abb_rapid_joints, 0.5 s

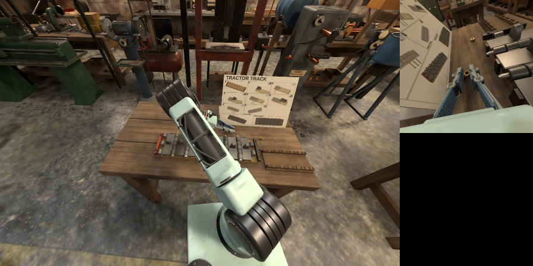R joints -33 66 -27 85 -34 67 137, 526 -104 21, -14 -88 -45, -99 16 0, 17. Torso joints 359. Base. Camera -3 129 641, 64 -5 -77, -8 -100 0
MoveAbsJ [-32.8,65.9,-26.7,84.9,-34.0,67.4,136.9], vmax, fine, tool0;
g_MoveTo 16.7;
Set_torso [359.4];
Set_base [0.0,0.0,0.0];

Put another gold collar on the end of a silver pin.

MoveAbsJ [-34.1,60.9,-27.0,90.0,-35.5,63.8,135.6], vmax, fine, tool0;
g_MoveTo 0.0;
Set_base [0.0,-0.1,0.0];
